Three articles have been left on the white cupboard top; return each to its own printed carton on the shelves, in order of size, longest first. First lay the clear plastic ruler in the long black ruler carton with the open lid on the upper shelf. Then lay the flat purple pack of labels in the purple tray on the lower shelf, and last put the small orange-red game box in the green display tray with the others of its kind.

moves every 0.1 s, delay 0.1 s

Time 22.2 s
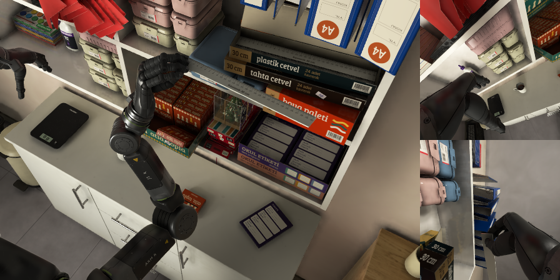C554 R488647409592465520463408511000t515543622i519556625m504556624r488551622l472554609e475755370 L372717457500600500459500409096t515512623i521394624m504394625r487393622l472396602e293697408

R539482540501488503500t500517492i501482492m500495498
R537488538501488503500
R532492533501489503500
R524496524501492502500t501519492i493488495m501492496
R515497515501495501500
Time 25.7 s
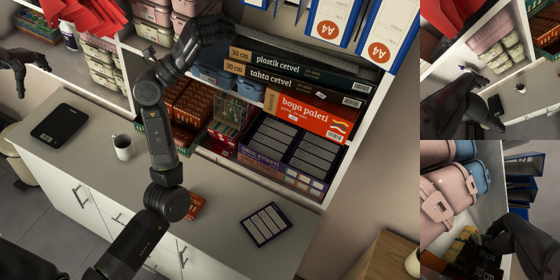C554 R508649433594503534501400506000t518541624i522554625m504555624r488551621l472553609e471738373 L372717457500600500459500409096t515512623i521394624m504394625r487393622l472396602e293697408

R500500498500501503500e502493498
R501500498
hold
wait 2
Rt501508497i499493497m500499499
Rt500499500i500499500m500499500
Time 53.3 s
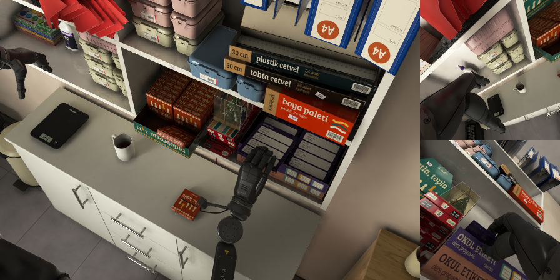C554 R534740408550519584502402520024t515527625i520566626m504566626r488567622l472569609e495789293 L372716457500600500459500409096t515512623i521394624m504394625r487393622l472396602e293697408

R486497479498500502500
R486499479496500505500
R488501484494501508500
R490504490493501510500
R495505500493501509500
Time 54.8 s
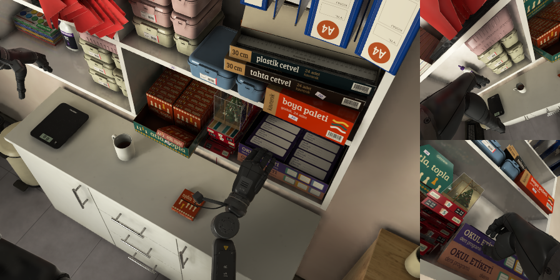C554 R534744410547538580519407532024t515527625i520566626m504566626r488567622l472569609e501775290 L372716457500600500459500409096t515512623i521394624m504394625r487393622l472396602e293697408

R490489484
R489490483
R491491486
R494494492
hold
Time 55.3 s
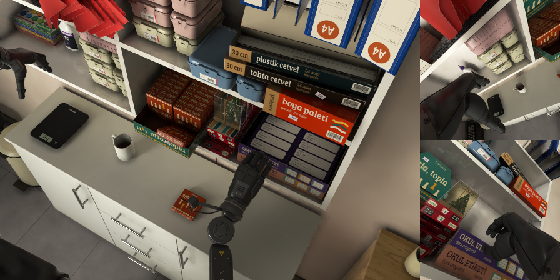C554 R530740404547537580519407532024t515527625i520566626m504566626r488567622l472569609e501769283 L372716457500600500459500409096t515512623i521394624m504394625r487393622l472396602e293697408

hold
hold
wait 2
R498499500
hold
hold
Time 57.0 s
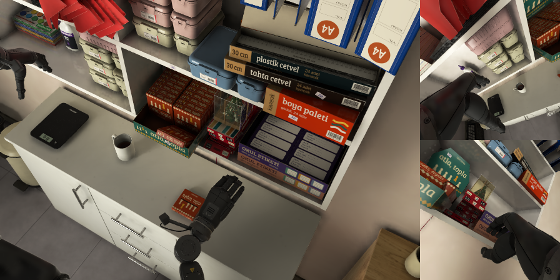C554 R509769398547552571534415540038t514520625i521573626m504574626r488574622l472576610e494785278 L372716457500600500459500409096t515512623i521394624m504394625r487393622l472396602e293697408

R478551517487501510500t501494500i500506500m500506500r500506499l500506500e497518522
R482551523485501510500t500499500i500501500m500501500r500501500l500501500e498518529
R486550528484500510500t500494500i500506500m500506500r500506500l500506500e498518535
R488551531483499511500t500499500i500501500m500501500r500501500l500501500e497518538
R488550531482498511500t500493500i500506500m500506500r500506500l501505500
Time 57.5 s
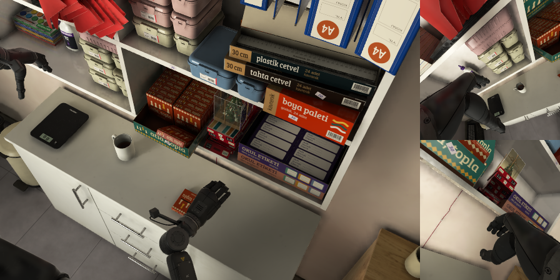C554 R501795408537575556547434558050t515515625i521580626m504580626r488580621l472583610e492794293 L372716457500600500459500409096t515512623i521394624m504394625r487393622l472396602e293697408

R487550529482497511500t500498500i500501500m500501500r500501500l501500500
R485551526482497511500t500493500i500506500m500506500r500506500l500506500
R484552524482496511500t500498500i500502500m500501500r500502500l500502500
R483552522483496510500t500493499i500507499m500507499r500507500l500505499
R482553521483496510500t500497499i500503499m500503499r500503500
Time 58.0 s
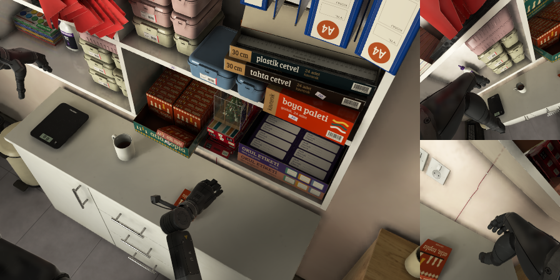C554 R493821420519593532552463577061t515509625i521585626m504585626r488585622l473586610e488800310 L372716457500600500459500409096t515512623i521394624m504394625r487393622l472396602e293697408

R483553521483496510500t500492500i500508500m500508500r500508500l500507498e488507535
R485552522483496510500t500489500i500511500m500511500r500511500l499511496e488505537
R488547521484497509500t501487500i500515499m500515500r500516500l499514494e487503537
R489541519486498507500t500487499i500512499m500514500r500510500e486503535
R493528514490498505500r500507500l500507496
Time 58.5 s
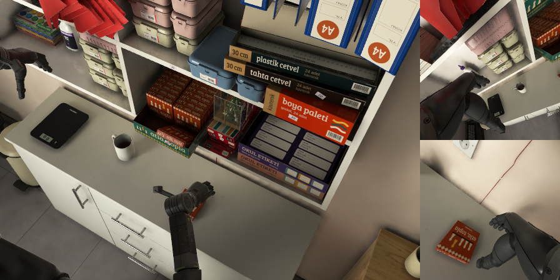C554 R486845430503600506551493586095t515492624i521603625m504603625r488603622l472600605e482803327 L372717457500600500459500409096t515512623i521394624m504394625r487393622l472396602e293697408

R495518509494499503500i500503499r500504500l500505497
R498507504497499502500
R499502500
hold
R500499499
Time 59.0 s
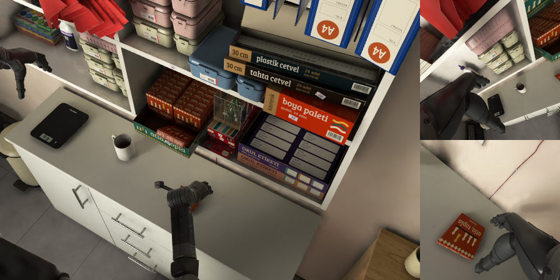C554 R485850432500600499550501587096t515488623i521606624m504606625r487607622l473602603e480803332 L372716457500600500459500409096t515512623i521394624m504394625r487393622l472396602e293697408

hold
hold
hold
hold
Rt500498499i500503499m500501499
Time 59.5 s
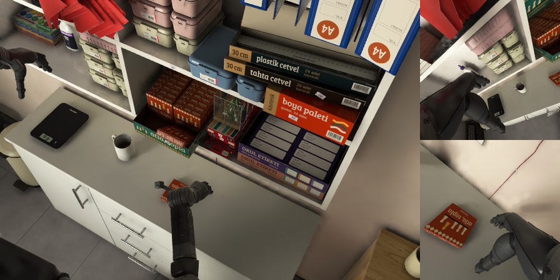C554 R485850432500600499550500587096t515488623i521606624m504606625r487607622l473602603e480803332 L372717457500600500459500409096t515512623i521394624m504394625r487393622l472396602e293697408

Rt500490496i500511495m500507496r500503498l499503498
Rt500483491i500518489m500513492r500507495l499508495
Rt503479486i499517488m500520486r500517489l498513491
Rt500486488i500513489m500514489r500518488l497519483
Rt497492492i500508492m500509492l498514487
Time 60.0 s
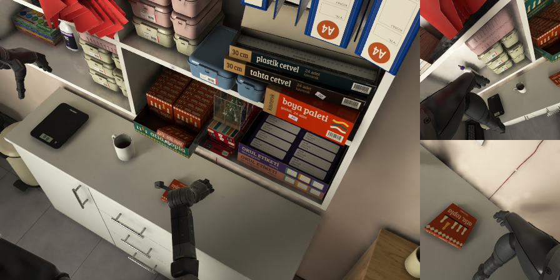C554 R485850432500600499550500587096t517467610i521626611m504625613r487622612l471615595e480803332 L372717457500600500459500409096t515512623i521394624m504394625r487393622l472396602e293697408

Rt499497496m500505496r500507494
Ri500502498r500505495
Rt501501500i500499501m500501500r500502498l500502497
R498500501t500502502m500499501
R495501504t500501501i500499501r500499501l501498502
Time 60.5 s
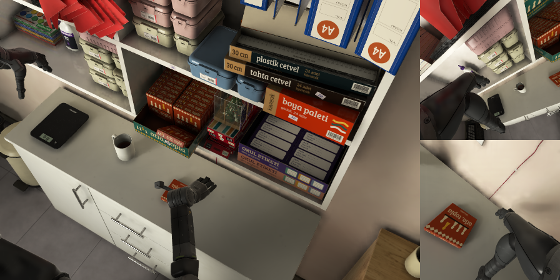C554 R485850432500600499550500587096t515464607i521629607m504630609r487630605l470622587e480803332 L372717457500600500459500409096t515512623i521394624m504394625r487393622l472396602e293697408

R488503511t500504504i500495504m500495504r500495504
R483505516t500506505i500494505m500494505r500493505l501498502
R479510520t500511508i500489509m500489508r500489509l501495505
R478515520500499500500t500505505i500499500m500499500r500495504l500498502
R481519517t500496498i500499501m500499501r500500501l500498502
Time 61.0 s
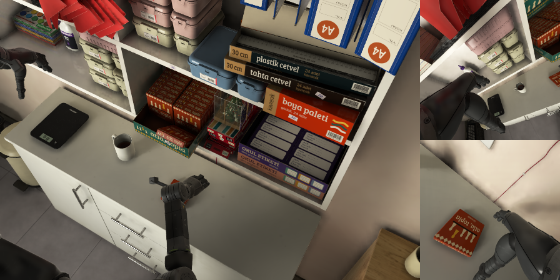C554 R477855440500600499550501587096t515474615i521620615m504620616r487620614l472615594e473805340 L372717457500600500459500409096t515512623i521394624m504394625r487393622l472396602e293697408

R486521512t500499500i500496503m500496504r500497502l500495504
R492520506t500505503i500490508m500489508r500495504
R497518502t500511506i500494505m500494504r500494504l500495504
R500513500t500509505i500494504m500495503r500494503
R501508499t500503502i500495502m500498501r500496502
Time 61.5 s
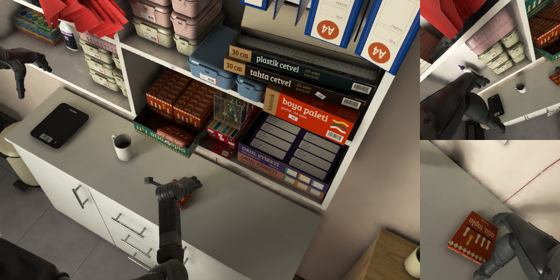C554 R473864443500600499549501587096t515480619i521614620m504614621r487615617l472610599e468806344 L372717457500600500459500409096t515512623i521394624m504394625r487393622l472396602e293697408

R500503499t500495497i500497501m500499501r500499501
Rt500500499m500499500r500499501
Rt500508502i500498500m500498500
Rt500516506i500493503m500496501r500493503l500495503
Rt500499500i500497502m500497502r500496502l500494504
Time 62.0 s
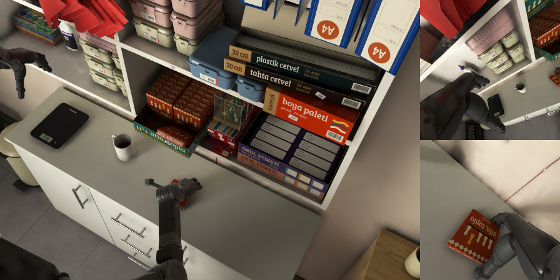C554 R473865443500600499549501587096t515484620i521609622m504611622r488612619l472609599e467807344 L372717457500600500459500409096t515512623i521394624m504394625r487393622l472396602e293697408

Rt500500501i500494503m500492503r500492502l500491506
Rt500494498i500491502m500490502r500490501l500493504
Rt500499499i500497500m500499500r500496501l500499500
Rt500505501i500501499l500502499
R500499499t500512505i500499502m500500501r500498500l500499500
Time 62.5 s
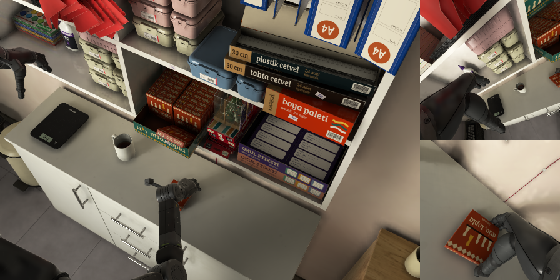C554 R473865443500600499549501587096t515485621i521602624m504605624r488602622l472601604e467807344 L372717457500600500459500409096t515512623i521394624m504394625r487393622l472396602e293697408

R500497499t500512504m500497501l500498501
R500495499t500510503i500495502m500496501
R500491499t501513503i500493502m500496500r500498500l500499501
R501486500t501516505i499489502m500494500r500496500l500497502
R500480500t501516504i499488502m500493500
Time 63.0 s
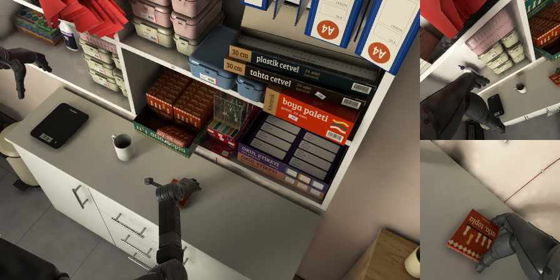C554 R473862443500600499549501587096t515491623i521601625m504602625r488597622l472598606e468806344 L372717457500600500459500409096t515512623i521394624m504394625r487393622l472396602e293697408

R500477499t501515504i499489502m500493501
R500478498t500512502m500496500r500498500l501498501
R500480499t500509501i500496500m500497500r500503500l500502499
R500485499t499487497i501507498m500502499r500503500
R500489499t500486498
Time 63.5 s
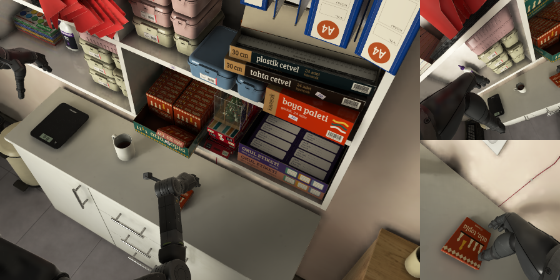C554 R473853443500600500549500587070t515507627i520591627m504594625r488597622l472596607e470805343 L372717457500600500459500409096t515512623i521394624m504394625r487393622l472396602e293697408

Ri501507499m500503500l500502499
Rt500498499
hold
hold
R500500499t500497499i500503500m500503500r500503500l500504498
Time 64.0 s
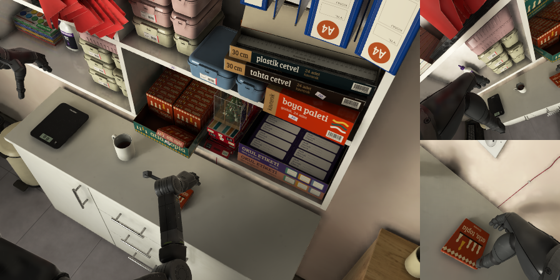C554 R473852443500600499549501587086t515497625i521598626m504598625r488598622l472596606e471804343 L372717457500600500459500409096t515512623i521394624m504394625r487393622l472396602e293697408

R500502498t500495500i500504500m500504500r500504500l500505498
R499505498t500495499i500504499m500505500r500505500l499505497
R498507497500501500500t500497500m500502500r500502500
R498510497t500494499i500504499m500506500r500506500l500505497
R498511496501501500500t500498500i500504499m500502500r500502500l500502499
R498511496501501500500t500494497i500511496m500507498r500507498l500505497
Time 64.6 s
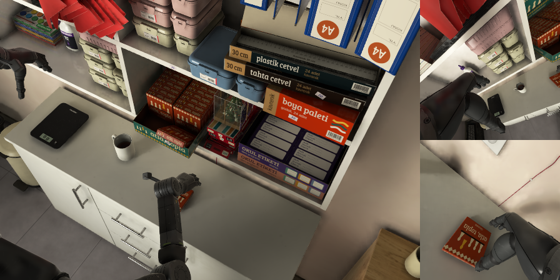C554 R473855443500600499550501587096t515489623i521601626m504605625r488605622l472604602e470806342 L372717457500600500459500409096t515512623i521394624m504394625r487393622l472396602e293697408

R498509496t500499500i500503499m500501500r500501500l500501500
R499506497t500495498i500507497m500505498r500505498l500504497
R499504498t500500501i500501499m500501500r500501500l500501500
Rt500494497i500508496m500504497r500504497l500504497
R500500499m500503498r500503498
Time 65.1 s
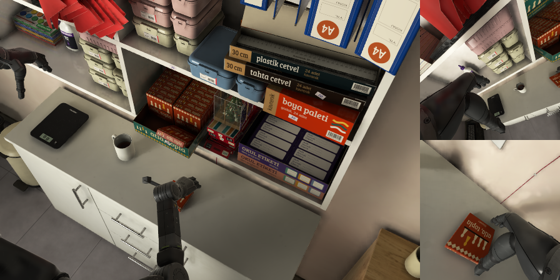C554 R472859442500600500551500586096t515485622i521606624m504609624r487610620l472607600e469807341 L372717457500600500459500409096t515512623i521394624m504394625r487393622l472396602e293697408

Ri500508496
Rt500500499
R500499499t500501500
hold
R500500499
R500502499
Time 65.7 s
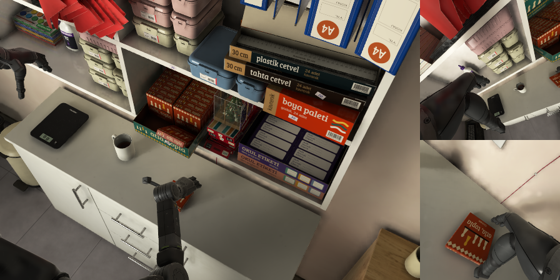C554 R472859442500600500551500586096t515482620i521610622m504612622r487613618l472610598e469807341 L372717457500600500459500409096t515512623i521394624m504394625r487393622l472396602e293697408

R500506499
R500509499
R500510499
R500509499
R500507499
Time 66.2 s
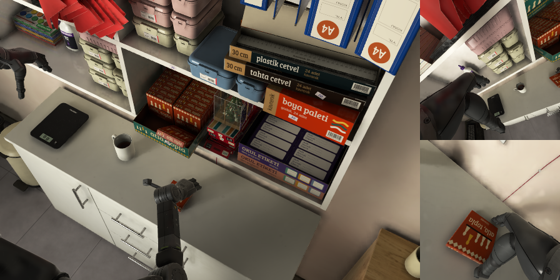C554 R472863442500600500551500586096t515482620i521610622m504612622r487613618l472610598e467808342 L372717457500600500459500409096t515512623i521394624m504394625r487393622l472396602e293697408

R500505499
hold
hold
Ri500505497
Rt500505503i500491503m500495503r500495503l500494504
Rt500510504m500489503r500489503l500491506
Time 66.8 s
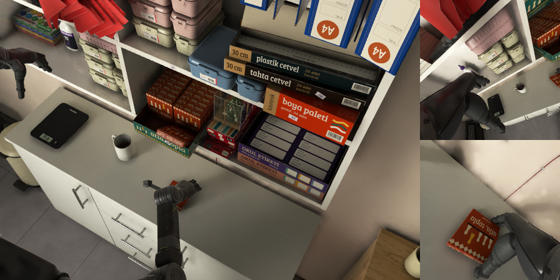C554 R472865442500600500551500586096t515482620i521610622m504612622r487613618l472610598e467808342 L372717457500600500459500409096t515512623i521394624m504394625r487393622l472396602e293697408

Rt500512504i500497501m500488503r500488503l500490506
Rt500500499m500489501r500490501l501493504
R500500499t500508502i500496501m500504499r500498500l500499501
Ri500494502l500501500
Rt500509504m500506500r500501500
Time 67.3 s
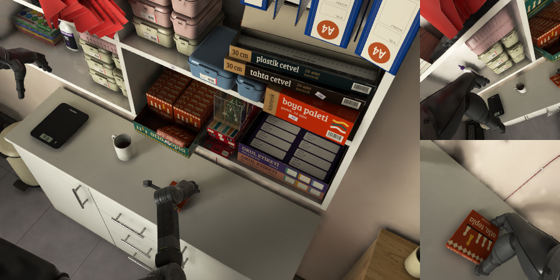C554 R472865442500600500551500586096t515486621i521603625m504602625r487600621l472600605e467808342 L372717457500600500459500409096t515512623i521394624m504394625r487393622l472396602e293697408

Rm500501501l500499500
Ri500497501
Rt501509503
hold
hold
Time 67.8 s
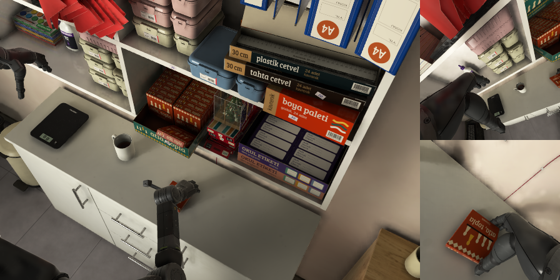C554 R472865442500600500551500586096t514485622i521602625m504605625r487600622l472599605e467808342 L372717457500600500459500409096t515512623i521394624m504394625r487393622l472396602e293697408

hold
R501499499
hold
R501498499
hold
R500498499
R500497500
R500495499
R500491499t501506502i500495502
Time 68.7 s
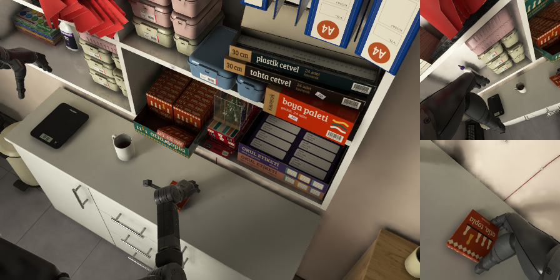C554 R472864442500600500551500586096t515487623i521603625m504605625r487600622l472599605e467808342 L372717457500600500459500409096t515512623i521394624m504394625r487393622l472396602e293697408

R500489499
R500489499
R500491500
hold
Rt500509502i499493501m500498500r500498500l500499501
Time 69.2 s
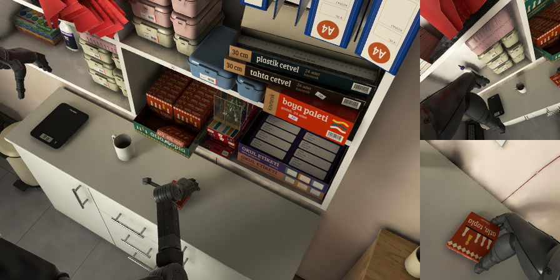C554 R472860442500600500551500586096t515487623i521603625m504605625r487600622l472599605e468808341 L372717457500600500459500409096t515512623i521394624m504394625r487393622l472396602e293697408

Rt500510503i499492502m500497501
hold
Rt500513503i500489501m500496500r500498500l501497501
Rt500515504i500487502m500496500
hold
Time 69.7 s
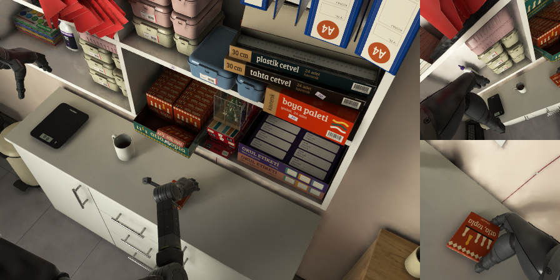C554 R472860442500600500551500586096t515489623i521600625m504601626r487598621l473596606e468808342 L372717457500600500459500409096t515512623i521394624m504394625r487393622l472396602e293697408

R501499498t500517504m500497500r500497501
hold
Rt500519504i499487502m500496500
hold
Rt500521504i499485502m500495500r501499500
hold
R500499499t500522504r501498500
R500500499t501519504i499487502
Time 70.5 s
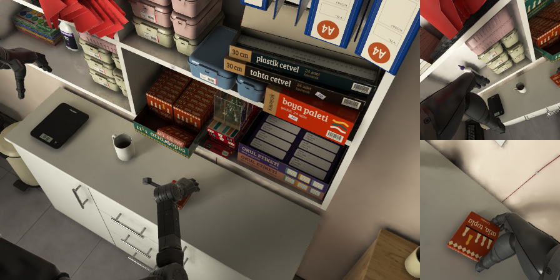C554 R472860442500600500551500586095t515490624i521600625m504601625r487597622l473596606e468808341 L372717457500600500459500409096t515512623i521394624m504394625r487393622l472396602e293697408

R500503498501500500500t501517503i499488502m500496500
R500505497501500499500t501516503
R500507493502500499500t501515503i499489502m500497500r501499500
R500508488502500499500t500514503
R500507479t500513503
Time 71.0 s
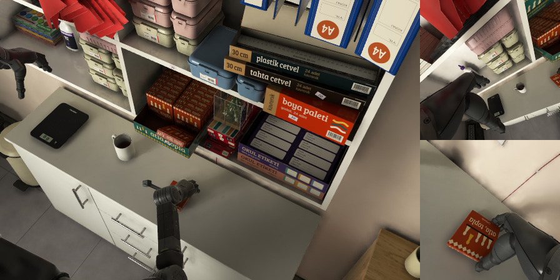C554 R472863440501600502551498586095t516490624i521600625m504601625r487596622l473596606e468809338 L372717457500600500459500409096t515512623i521394624m504394625r487393622l472396602e293697408

R501504472501499499500t499513503
R502502465t499513503i500488502e515504467
R503502460500498499500
R503503458i500489502
R503503458500498500500t498513503m499498501
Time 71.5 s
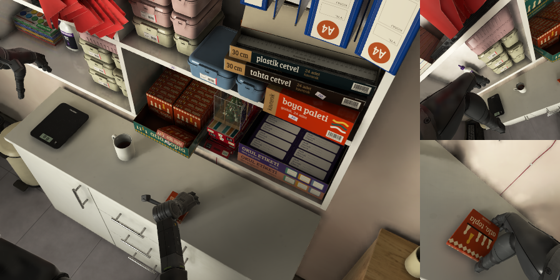C554 R473864425502600503549496587096t516489624i521600625m504601625r488596622l473596606e474811323 L372717457500600500459500409096t515512623i521394624m504394625r487393622l472396602e293697408

R501502461500498500500
R499502465
R496502471
R495503478499499500500
R496502485
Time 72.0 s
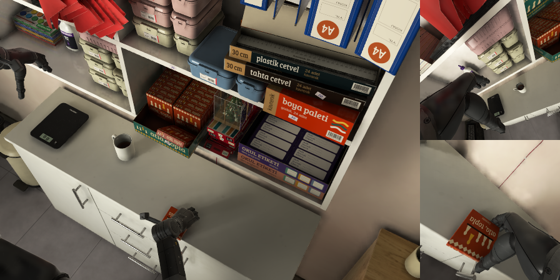C554 R472864410501600503548496588096t514489623i521600625m504601626r488596622l473596606e478811310 L372716457500600500459500409096t515512623i521394624m504394625r487393622l472396602e293697408

R497502490
R498501494t500506502i500494501m500498500
Rt500499500i500499500m500499500
Ri500501500m500501500r500501500l500501500
Rt500499500i500502500m500502500r500502500l500502499
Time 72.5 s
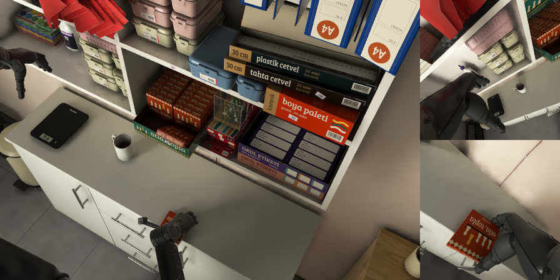C554 R471864408501600503547497588096t514487623i521602625m504602626r488596622l473597606e478810308 L372717457500600500459500409096t515512623i521394624m504394625r487393622l472396602e293697408

Rt500499499m500503500r500503500l500502499
Rt500498499i500502500m500503500r500504500l500502499
Rt501495497i500508497m500506498r500510499l500507497
Rt501495497r500512498
Rt501498499m500504498l499509495
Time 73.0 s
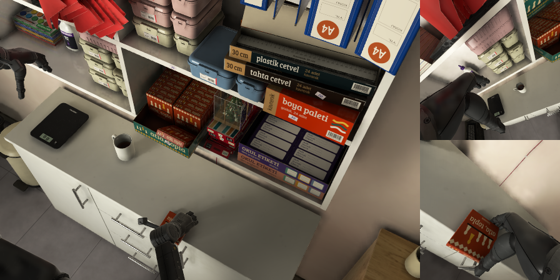C554 R471864408501600503547497588096t515481620i521610622m504608625r488607621l473601604e478811308 L372716457500600500459500409096t515512623i521394624m504394625r487393622l472396602e293697408

Rt500502501i500500499m500502499l500505497
Ri500499500r500501499l499505497
Rt500502501
hold
hold
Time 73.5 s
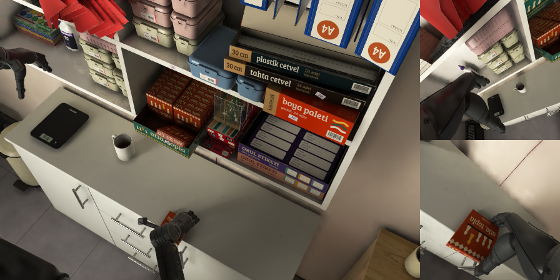C554 R471864408501600503547497588096t515484621i521610622m504610624r488611619l472608600e478811308 L372716457500600500459500409096t515512623i521394624m504394625r487393622l472396602e293697408

R499498499501500499500
R499496499503500498500
R498492497506500497500i500499501
R497487496510500495500
R494485494513500493500t500502500i500499500m500499500r500498501l500498502
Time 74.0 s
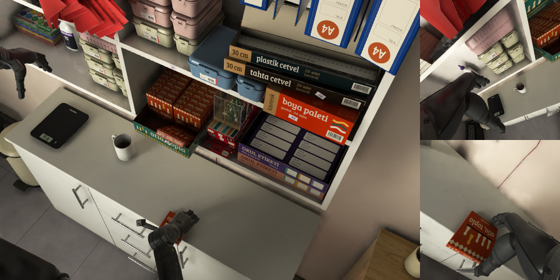C554 R471862407505599510547489588096t515484621i521610622m504610624r488611619l472608600e478811304 L372717457500600500459500409096t515512623i521394624m504394625r487393622l472396602e293697408

R492486493516500492500t500506502i500497501m500497501
R491489491518500491500t500502501i500497502l500496503
R490493490519500490500t500502502i500496502m500495502r500496501e481509470
R488496489519500489500t500501501i500496502m500496501r500496501l500496502e475511471
R488497489519500490500t500503501i500496501m500496500l500497502e471512472
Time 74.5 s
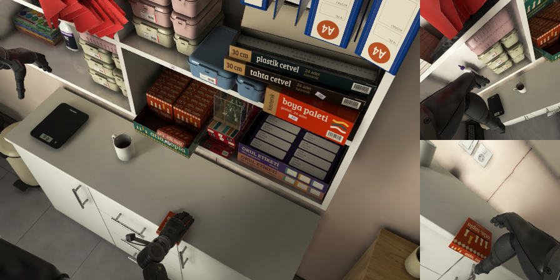C554 R467857404520591537543458580096t515487623i521605624m504605625r488606621l472602604e470815291 L372716457500600500459500409096t515512623i521394624m504394625r487393622l472396602e293697408

R488498489519500490500t500505501i500495501m500495500r500493501l500496502e466513473
R489499490519500490500t500503501m500495500e465512476
R489500490518500490500t500507501i500494500m500494500r500494500l500497502e467510481
R490500491516500491500i500496500m500499500r500495500e474507486
R492499493512500493500t500507501m500499500r500496500l500498501
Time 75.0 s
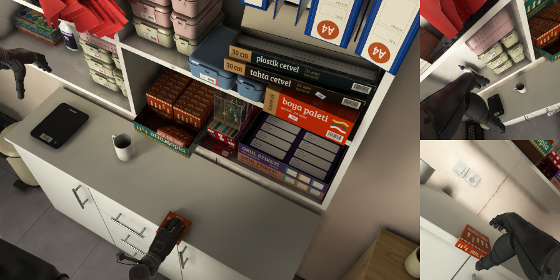C554 R463856400533572562534430563086t515496625i521597625m504598625r488598622l472597606e456820280 L372716457500600500459500409096t515512623i521394624m504394625r487393622l472396602e293697408

R495499496509500495500t500501500i500498500m500497500r500498500
R497499498505500497500t500501500m500499500r500499500
Rt500506501i500496501m500498501r500499500
Rt500499500i500499500m500499500
Rt500504500i500497500m500497500
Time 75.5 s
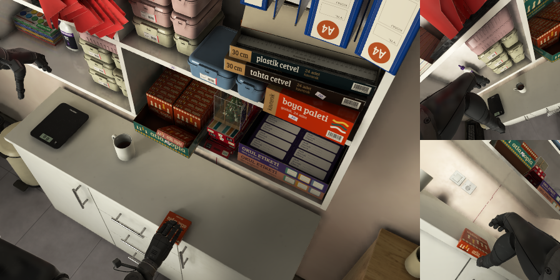C554 R461855399536565567530424557079t515500625i521593626m504595625r488595622l472596607e454820279 L372716457500600500459500409096t515512623i521394624m504394625r487393622l472396602e293697408

Rt500508500i500496500m500497499
Rt500499499i500501500m500499500
R500499500501500500500t500496499i500503500
R500500500t500495499i500502499r500499500l500499500
R500502499502500499500t500499500
R499504499504500497500t500502500i500501500m500499500r500497500l500498501
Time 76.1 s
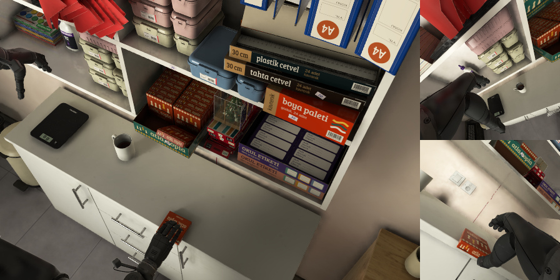C554 R461855399536564568530423556079t515500624i521593625m504594625r488595622l472594607e454820280 L372716457500600500459500409096t515512623i521394624m504394625r487393622l472396602e293697408

R497506498508500496500t500508501i500498501m500497500
R496509497511500495500t500503500i500495500m500498500l500498501
R496511496513500493500t500504500i500495500m500495500r500496500
R496513496514500492500t500503500i500496500m500495500r500495500l500495501
R495513496515500492500t500504500i500495500m500495500r500495500l500496501
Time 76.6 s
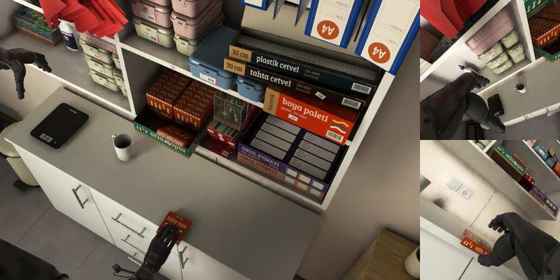C554 R460859398541549577523413544069t515505625i521589625m504590625r488590622l473590609e453822284 L372716457500600500459500409096t515512623i521394624m504394625r487393622l472396602e293697408

R495513496515500492500t500504500i500495500m500495500r500495500l500496500
R495513497514500492500t500503500i500495500m500495500r500495500l500496500
R497512500513499493500t500503500i500495500m500495500r500495500l500496500
R499510503511499494500t500504500i500495500m500495500r500495500l500496500
R503507507509500495500t500509500i500495500m500495500r500495500l500496500
